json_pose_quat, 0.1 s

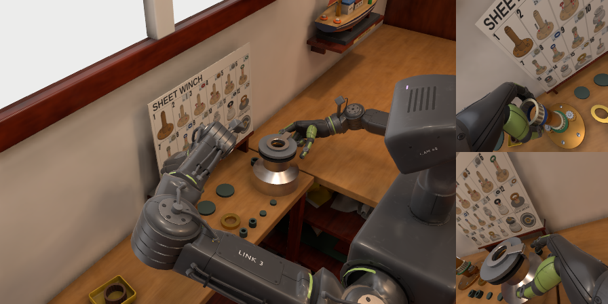R 494 -393 92, 12 89 -43, 99 -14 -3, 88, tips 15 -5 124, 24 98 126, 7 99 126, -10 41 66, -22 39 59. L 538 32 209, 0 0 -100, -100 -1 0, 45, tips 15 -13 124, 24 -73 125, 6 -72 126, -10 -43 56, -22 -42 51. Base. Camera -53 669 979, 47 -64 -61, -81 -59 0
{"right": {"position": [0.494, -0.393, 0.092], "rotation": [0.357, -0.645, -0.549, -0.394], "gripper": 0.088, "thumb": [0.015, -0.005, 0.124], "index": [0.024, 0.098, 0.126], "middle": [0.007, 0.099, 0.126], "ring": [-0.010, 0.041, 0.066], "little": [-0.022, 0.039, 0.059]}, "left": {"position": [0.538, 0.032, 0.209], "rotation": [0.002, -0.711, 0.703, -0.002], "gripper": 0.045, "thumb": [0.015, -0.013, 0.124], "index": [0.024, -0.073, 0.125], "middle": [0.006, -0.072, 0.126], "ring": [-0.010, -0.043, 0.056], "little": [-0.022, -0.042, 0.051]}, "base": [0.000, 0.000, 0.000]}

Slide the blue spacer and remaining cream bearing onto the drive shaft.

{"right": {"position": [0.493, -0.392, 0.093], "index": [0.024, 0.098, 0.125], "middle": [0.007, 0.100, 0.126], "ring": [-0.010, 0.041, 0.065], "little": [-0.022, 0.040, 0.059]}, "left": {"position": [0.538, 0.027, 0.194], "rotation": [0.001, -0.710, 0.704, -0.003], "gripper": 0.030, "thumb": [0.016, -0.024, 0.123], "index": [0.023, -0.067, 0.124], "middle": [0.006, -0.066, 0.124], "little": [-0.021, -0.042, 0.051]}}
